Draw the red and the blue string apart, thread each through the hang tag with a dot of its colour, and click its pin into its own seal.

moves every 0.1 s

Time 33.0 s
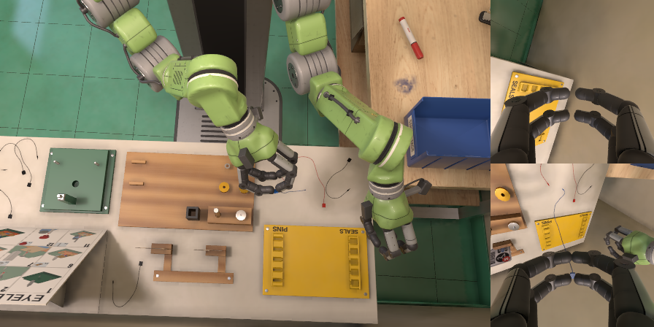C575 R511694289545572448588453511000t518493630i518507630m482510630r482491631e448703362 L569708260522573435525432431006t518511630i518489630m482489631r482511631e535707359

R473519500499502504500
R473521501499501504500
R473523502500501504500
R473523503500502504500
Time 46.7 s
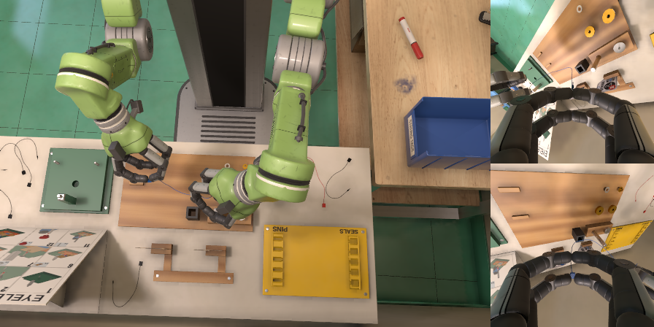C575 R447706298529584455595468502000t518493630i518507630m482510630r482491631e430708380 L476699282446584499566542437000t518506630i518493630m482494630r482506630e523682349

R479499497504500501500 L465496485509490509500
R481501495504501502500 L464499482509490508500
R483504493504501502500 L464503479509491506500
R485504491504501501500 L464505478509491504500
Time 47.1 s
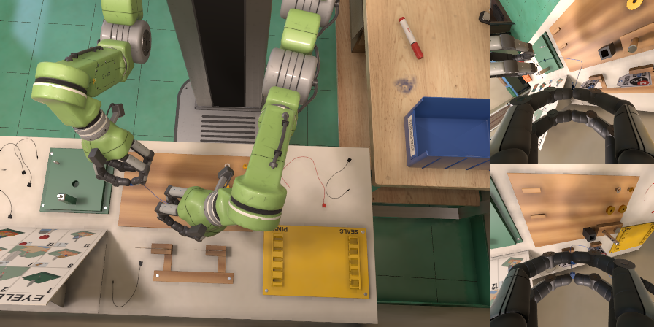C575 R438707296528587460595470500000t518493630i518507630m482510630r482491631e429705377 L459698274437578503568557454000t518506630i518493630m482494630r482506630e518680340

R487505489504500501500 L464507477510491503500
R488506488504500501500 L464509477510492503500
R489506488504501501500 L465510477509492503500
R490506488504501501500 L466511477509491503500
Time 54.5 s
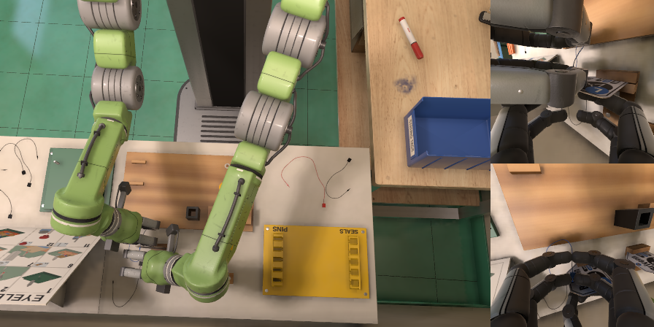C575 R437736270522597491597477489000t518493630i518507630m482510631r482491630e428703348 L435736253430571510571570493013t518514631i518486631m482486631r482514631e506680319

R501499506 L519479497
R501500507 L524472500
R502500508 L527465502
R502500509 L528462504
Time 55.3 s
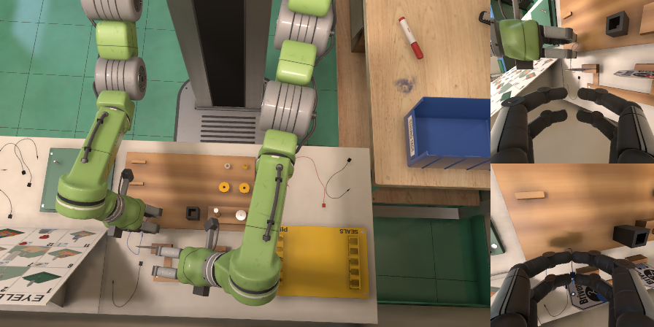C575 R437737277521597492597478490000t518493630i518507630m482510631r482491630e428704354 L460712253435575508574566487013t518514631i518486631m482486631r482514631e517676323

R496500518502492504500 L549494506489508488500
R495501518502491504500 L550496506489509488500
R495502514502488504500 L551497506489509487500
R493503510502485505500 L551497506489508487500
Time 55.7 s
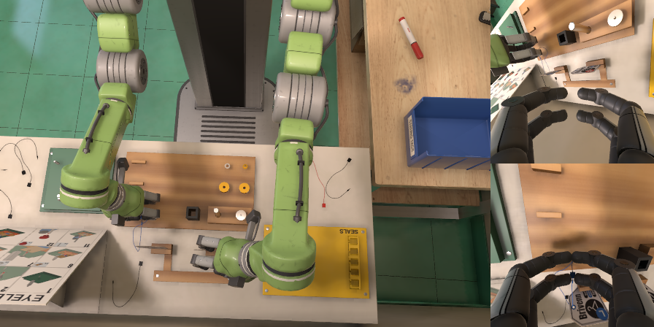C575 R435738284516599497599484504000t518493630i518507630m482510631r482491630e429704358 L482710255449586501581548468013t518514631i518486631m482486631r482514631e523677328

R493503504501483505500 L550497506488508487500
R493502498500483504500 L550498506489508487500
R493502496500483503500 L551498506490509486500
R493502495500483503500 L550498506491509485500
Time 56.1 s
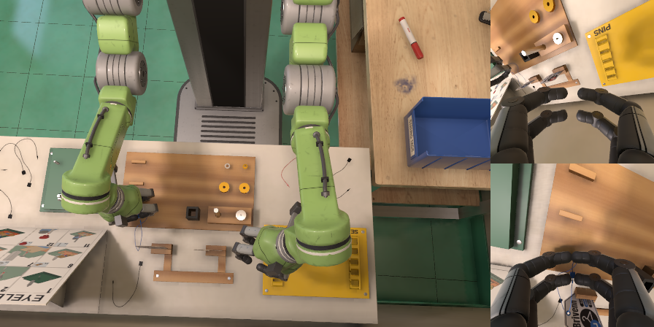C575 R432739284511599501595490529000t518493630i518507630m482510630r482491630e429704356 L504709256465593490583526451013t518514631i518486631m482486631r482514631e527679334

R493502495500482503500 L550497506491509485500
R493502495500482504500 L550497507491509485500
R493502495500483504500 L550498507491509485500
R494502495500483503500 L550498506492508485500
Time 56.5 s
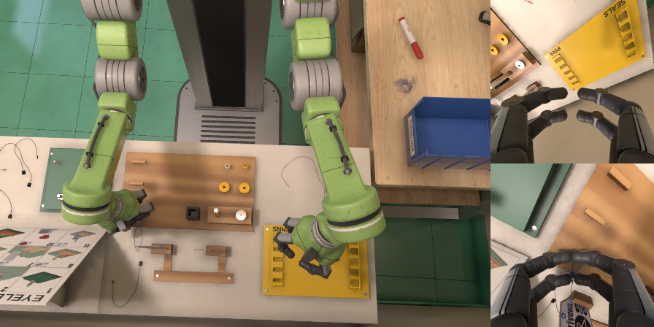C575 R429741282505600504585494553000t518493630i518507630m482510631r482491630e429703353 L526708258483596480579501439013t518514631i518486631m482486631r482514631e531683339

R495502493499482503500 L550498506492508485500
R495503492499482502500 L550498506492509485500
R496502490499482502500 L549498506492509485500
R497502490499483502500 L549498506492508485500
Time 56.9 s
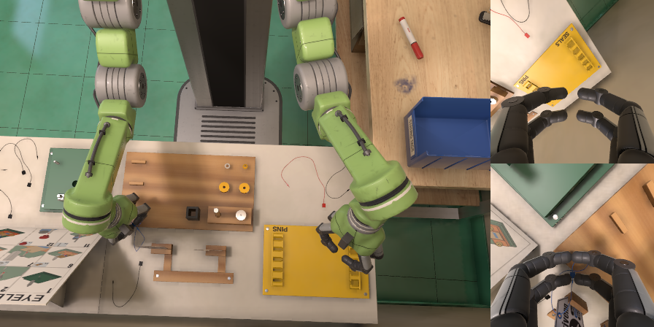C575 R426742278501600504567497574000t518493630i518507630m482510630r482491630e429704349 L549707259500595468568477430013t518514631i518486631m482486631r482514631e536690342

R498502490499483501500 L549498506493508485500
R498502490498482501500 L550497507494508484500
R498503490499482501500 L549497506494507483500
R498503490499482502500 L549498506494507483500
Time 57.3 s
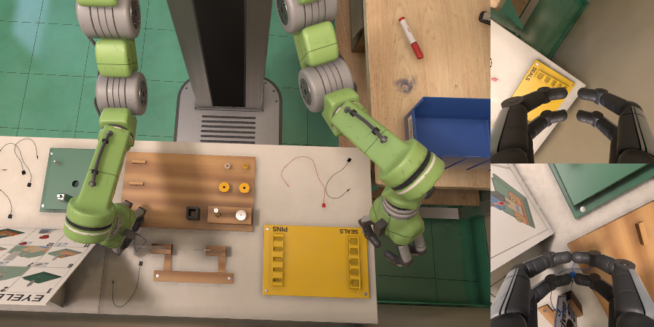C575 R425743273498600503545499589000t518493630i518507630m482510631r482491630e429706345 L571706260517589458551455427013t518514631i518486631m482486631r482514631e540697345

R498502490499484501500 L549498506494508484500
R499501490499486501500 L549497506494508484500
R499501490499488501500 L546498506495507484500
R499502490500489500500 L541498506495506486500
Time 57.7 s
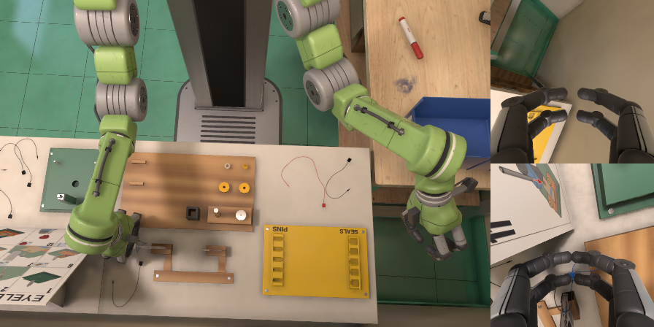C575 R425745268496600501525500597000t518493630i518507630m482510630r482491630e429706341 L593706262531580448531440426013t518514631i518486631m482486631r482514631e544702349

R499502490500489500500 L531498504496505489500
R499501491499490500500 L519498503497503492500
R499501491499490500500 L509499502
R499501492500491500500
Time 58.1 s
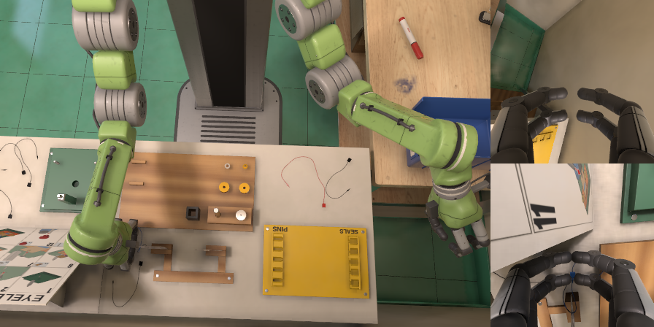C575 R425746264496600501509500600000t518493630i518507630m482510631r482491630e429704338 L603705263537573443520434428013t518514631i518486631m482486631r482514631e546704351

R499500495500494500500
hold
hold
hold
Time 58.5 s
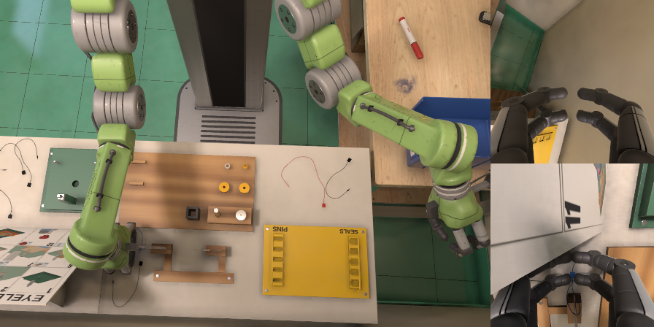C575 R424746262496600501503500600000t518493630i518507630m482510631r482491630e429704336 L603705262537573443520434428013t518514631i518486631m482486631r482514631e546704351

L499499501
hold
R499500501 L498499500
L497499500
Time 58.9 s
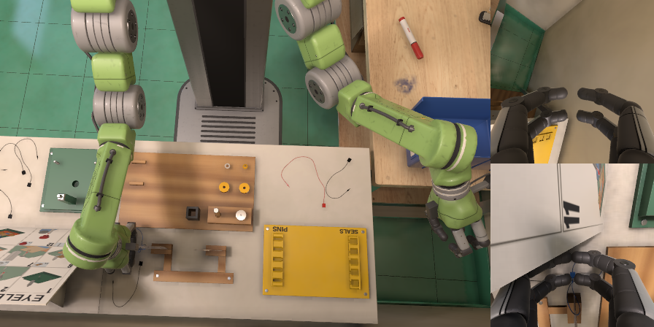C575 R424746262496600500503500600000t518493630i518507630m482510631r482491630e429704336 L603705262537573443520434428013t518514631i518486631m482486631r482514631e546704351

hold
hold
hold
R501501504
R503503506
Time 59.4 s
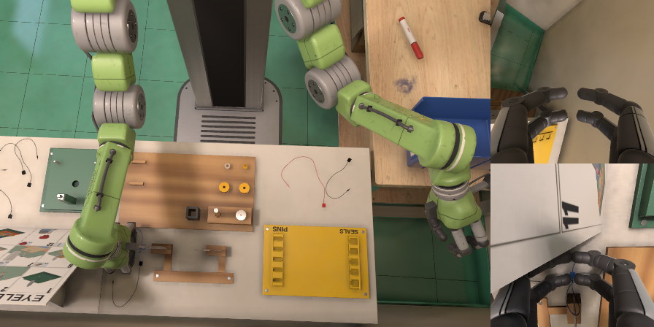C575 R424746262496600500504500600000t518493630i518507630m482510631r482491630e429704337 L602705262537573443520434428013t518514631i518486631m482486631r482514631e546704351

R505504505
R505503503
R504502502
R504502501
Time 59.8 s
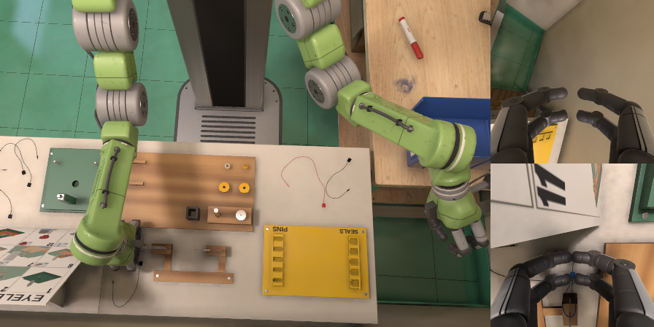C575 R427748264495600500503500600000t518493630i518507630m482510631r482491630e430705338 L602705262537573443520434428013t518514631i518486631m482486631r482514631e546704351

R504501501
R504500501
R505499501
R505499501
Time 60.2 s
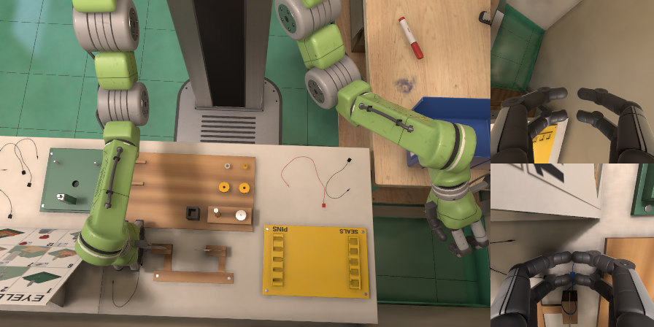C575 R428748264496600500504500600000t518493630i518507630m482510630r482491630e430705338 L602705262537573443520434428013t518514631i518486631m482486631r482514631e546704351

hold
hold
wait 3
R500500501t500500499m500498499
Rt500497500i500502500m500500499r500500499
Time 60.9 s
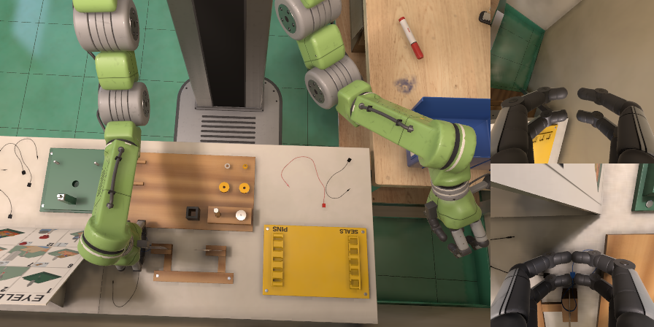C575 R430748264496600500504500600000t518493630i518507630m482510630r482491630e431705338 L602705262537573443520434428013t518514631i518486631m482486631r482514631e546704351

Rt500494500i500506501m500503500r500496500
Rt500494501i500507501m500504500r500495500
hold
hold
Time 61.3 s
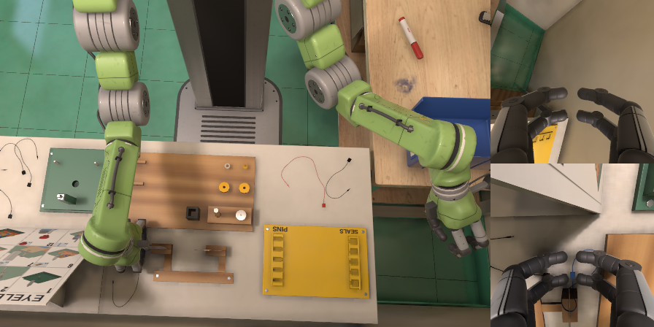C575 R430748264496600500504500600012t518486631i518513631m482514630r482486630e431705338 L602705262537573443520434428013t518514631i518486631m482486631r482514631e546704351

hold
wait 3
R498498501
R494495501
R492496502
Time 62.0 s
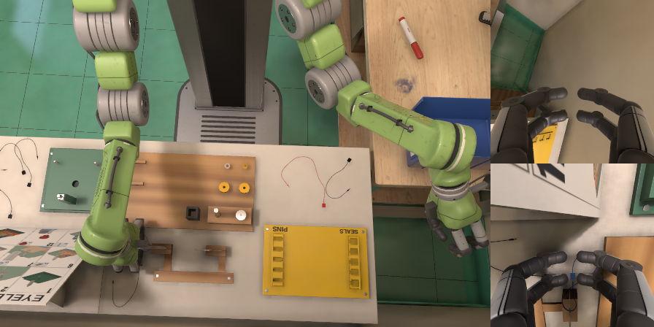C575 R428747264496600500504500600012t518486631i518514631m482514630r482486630e430705338 L602705262537573443520434428013t518514631i518486631m482486631r482514631e546704351

R493501502
R494505501
hold
R499500501
